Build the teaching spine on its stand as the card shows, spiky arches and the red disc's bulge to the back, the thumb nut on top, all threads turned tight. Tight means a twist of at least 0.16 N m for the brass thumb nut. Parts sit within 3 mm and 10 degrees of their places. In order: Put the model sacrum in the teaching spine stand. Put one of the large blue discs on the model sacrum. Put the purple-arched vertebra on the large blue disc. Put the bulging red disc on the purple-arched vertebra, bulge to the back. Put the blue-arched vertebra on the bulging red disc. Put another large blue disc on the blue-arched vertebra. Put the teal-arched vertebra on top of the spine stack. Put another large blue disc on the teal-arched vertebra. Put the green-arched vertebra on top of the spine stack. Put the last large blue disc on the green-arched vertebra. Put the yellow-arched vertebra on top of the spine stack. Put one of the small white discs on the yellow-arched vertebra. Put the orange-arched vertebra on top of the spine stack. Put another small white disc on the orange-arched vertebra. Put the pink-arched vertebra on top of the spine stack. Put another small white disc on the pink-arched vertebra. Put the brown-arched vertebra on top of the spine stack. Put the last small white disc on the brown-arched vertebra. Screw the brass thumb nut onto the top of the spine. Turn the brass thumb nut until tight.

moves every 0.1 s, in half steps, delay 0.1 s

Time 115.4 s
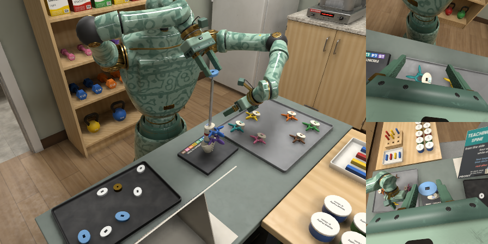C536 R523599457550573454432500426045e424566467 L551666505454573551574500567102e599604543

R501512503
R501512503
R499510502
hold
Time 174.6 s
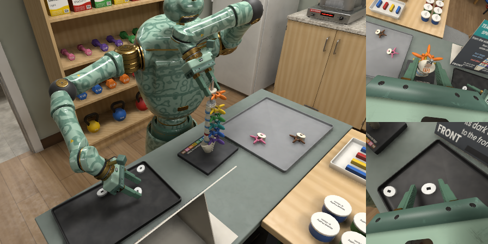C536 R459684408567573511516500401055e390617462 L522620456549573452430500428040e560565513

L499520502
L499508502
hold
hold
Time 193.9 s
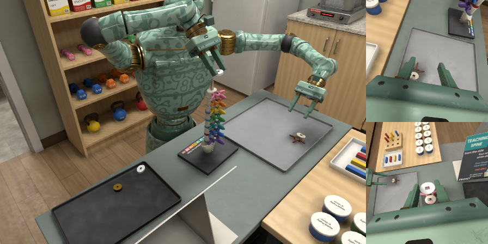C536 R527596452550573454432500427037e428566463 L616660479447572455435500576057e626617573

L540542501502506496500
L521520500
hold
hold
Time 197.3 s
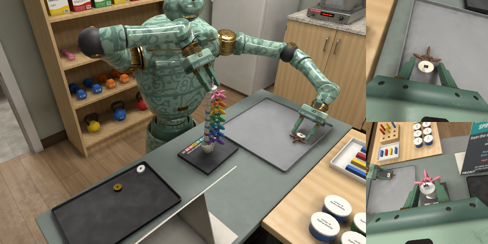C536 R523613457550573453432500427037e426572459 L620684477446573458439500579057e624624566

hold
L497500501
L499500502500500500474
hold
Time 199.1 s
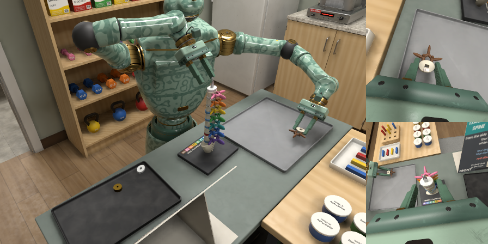C536 R515605462548574452429500429048e420567464 L616672475451573453431500572038e625620571

R430488507508538507488 L441424466497462501500
R422504496510548507500e483490514 L438422464497458501500
R419516486511556506500e486496508 L437420466496456503500
R421522478509560505500e487496507 L439420467495456504500
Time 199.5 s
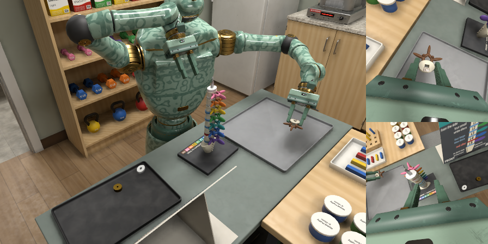C536 R500605462528578445411501455036e416565467 L603656468467572439412500548038e626615574

R423526474509562505500e494504499 L439416469495458504500
R426530469507562504500e494510494 L440414472496458503500
R431534464505562503500 L441414475495458502500
R432534463504564502500 L442412477495458502500e493458446
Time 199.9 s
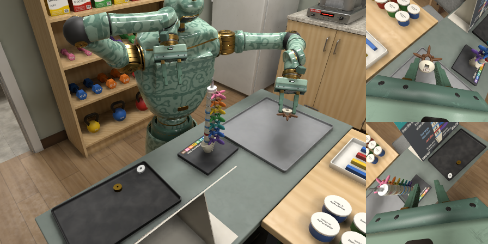C536 R484611455502582442400500497036e413566467 L590639462485570430402500520038e625609567

R433536464502564501500 L442412482495458502500e487446436
R436538463502562501500 L441414484495460502500
R439542462500562500500 L438414484495462502500
R440544463499562502500 L436416488496462500500
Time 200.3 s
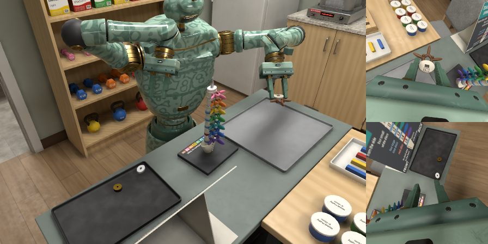C536 R471619448477582448409500541036e412568466 L578621458506567426400500491038e621597553

R441546466498562504500 L432418490496462500500
R444546469498562504500 L427420492497462501500
R446548473496562503500e505516487 L423428495500462500500
R447548476498562504500 L419436494500462500500
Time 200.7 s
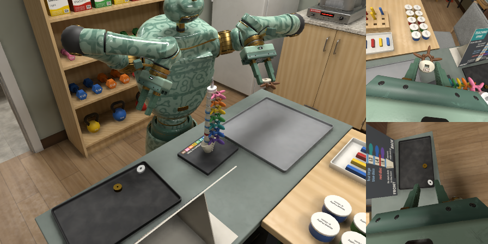C536 R460629441455581463436500577036e412572463 L563604456527566430407499464038e607579536

R452548479498560504500 L412444495502464501500
R455550482498560504500 L406456492505464503500
R459550487497560505500 L405470491507464504500
R463550489499560506500 L405482491506466506500
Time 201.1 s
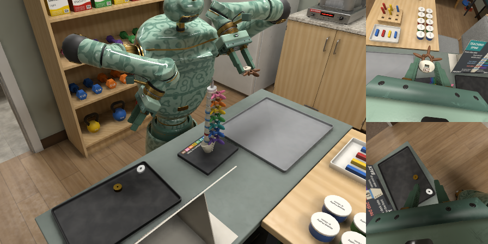C536 R450640437441579486476500597036e413579459 L544595455544569442420500440038e582563524

R469548494500560504500 L412492491506472506500
R474548497500560504500 L425500491506478506500
R480546498499558506500 L450504496504486505500
R486544501501560507500 L478502499
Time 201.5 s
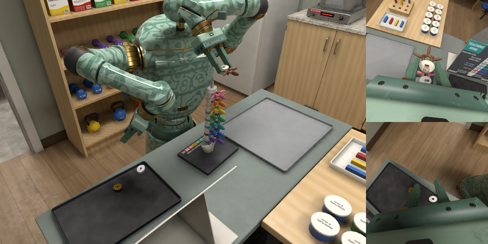C536 R444650435437577513520500598036e414587455 L528595453550573453432500427038e562560518

R494542503503560506500
R498542504503558506500
R505540503503558506500
R512536502503560506500
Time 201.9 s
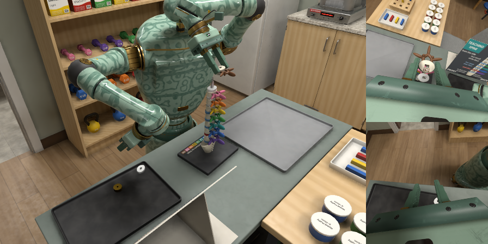C536 R444659436445573541560500580036e416597451 L528595453550573453432500427038e561560518

R520532502504560505500 L500500500500498500500
R526530498506560506500
R531526494507558504500e519538490 L499498502
R536522492508556502500
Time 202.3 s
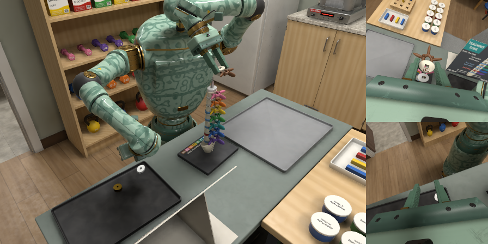C536 R449666435466568564588500547036e419606449 L528595453550573454432500426038e561560517

R539516492508550502500 L501498503
R534512491508542502500
R524508493504528500500
hold
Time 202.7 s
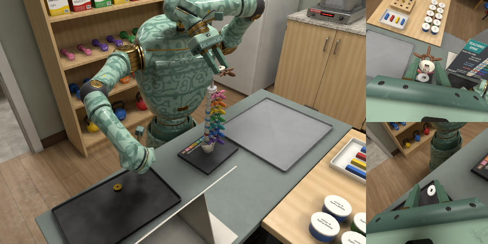C536 R457669433486564576598500518036e422613448 L528595453550573454432500426038e561560518

R502500501500504500500
hold
hold
L489504508500502500500
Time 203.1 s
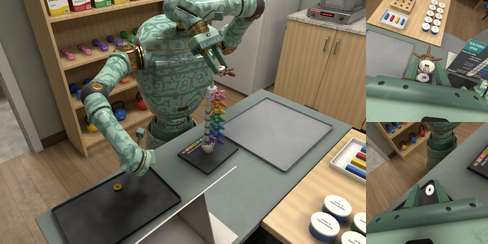C536 R457669433488564576599500516036e422613448 L528595453550573454432500426038e561560518

L478508515
L472512519500504500500
L475512516
L485510510502502501500
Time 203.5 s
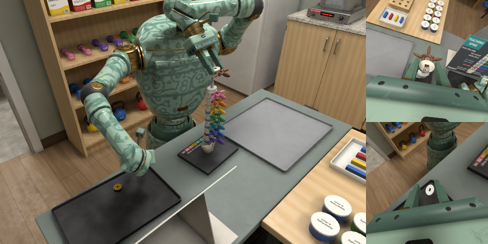C536 R457669433488564576599500516036e422613448 L523597456549573452431500428038e559560517

L495510504
L497512501
L500512500
L500512500
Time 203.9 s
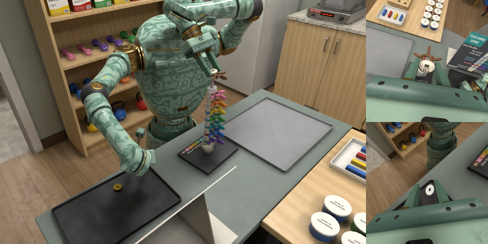C536 R457669433488564576599500516036e422613448 L522600456549573453430500428038e559561516

L499510502
hold
L499500502
hold
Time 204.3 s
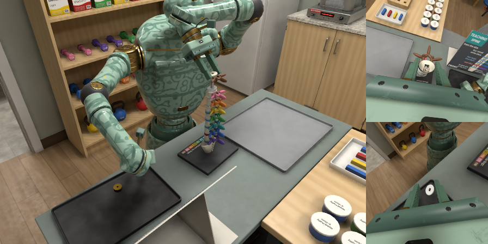C536 R457669433488564576599500516036e422613448 L522601456549573453431500428038e560562516

hold
hold
hold
L500498504
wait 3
L498506504
L498512504
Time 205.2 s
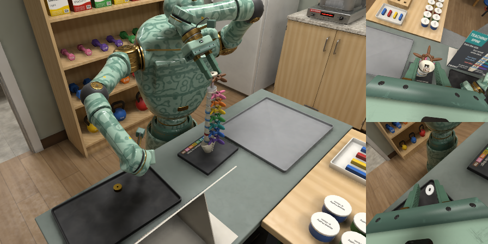C536 R457669433488564576599500516036e422613448 L522601456549573453431500428038e560562515

L498520504
L498524504
L498526504
L498524504
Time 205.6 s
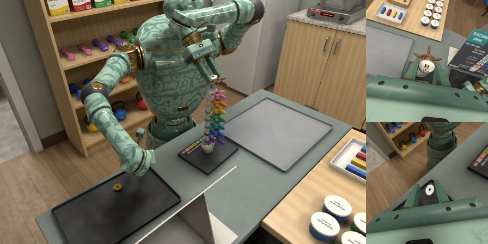C536 R457669433488564576599500516036e422613448 L522606456549573453430500428038e561564514

L498520504
L498514504
L498508504
L498504504500500500518
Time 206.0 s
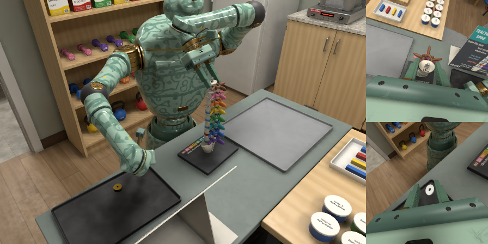C536 R457669433488564576599500516036e422613448 L522610456549573453431500428038e561566513

hold
hold
hold
L499496502
L490484510
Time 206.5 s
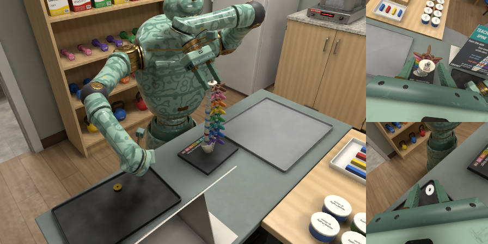C536 R457669433488564576599500516036e422613448 L522610456549573453431500428056e561566513

L481470519
L477456526500502500500
L483450532500506500500
L502450533501514503500
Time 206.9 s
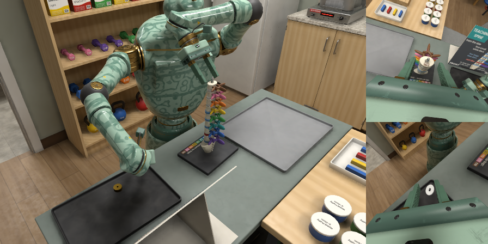C536 R457669433488564576599500516036e422613448 L518603460549573452430500429056e559561516

L526454537501520503497
L558462541502522501500
L581472544501522498500
L599484547498516499500
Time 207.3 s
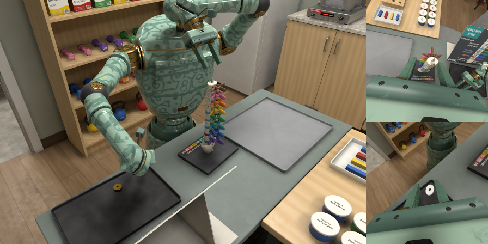C536 R457669433488564576599500516036e422613448 L526594468540574446420500440053e575558525

L607494549496508498500
L609502550497498496500
L609504550499492497500
L611506551501486498500
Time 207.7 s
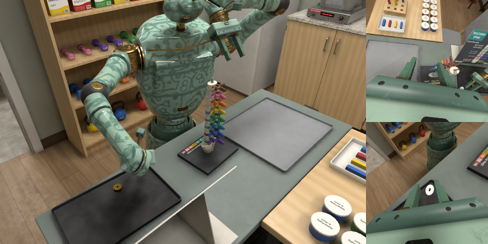C536 R457669433488564576599500516036e422613448 L548593478539572442417499444053e596561540

L612506550501482498500
L607504549502478501500
L601502548504476502500
L586500542502478501500
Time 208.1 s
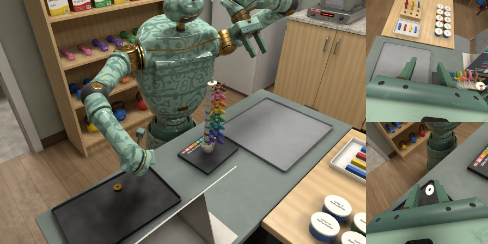C536 R457669433488564576599500516036e422613448 L571594488545572448425499434053e608567556

L569500533503482499500
L540500519503488499500
hold
hold
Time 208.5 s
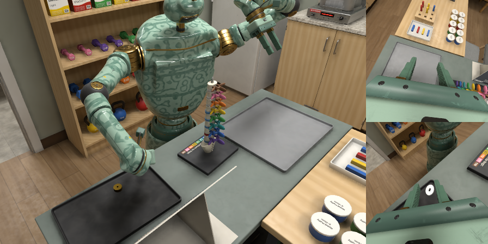C536 R457669433488564576599500516036e422613448 L583594493550573453432500427053e611569563

hold
R501514503 L501498503
R500530504
R497544505
